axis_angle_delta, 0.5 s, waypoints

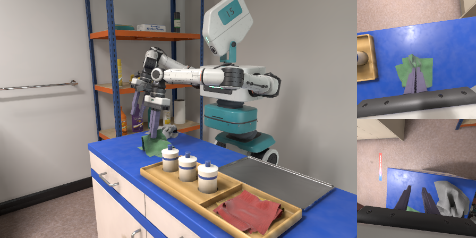R 497 -214 119, 34 -1 -94, -94 2 -34, 37. L 549 14 69, 19 1 -98, 3 -100 0, 2. Base. Camera 1114 934 404, -59 -77 -24, -79 61 -1

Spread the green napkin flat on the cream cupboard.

left position: -0.3 0.9 4.6; rotation: -0.12 -0.52 0.84 2.4; gripper: 0.0
base: 0.0 0.0 0.0
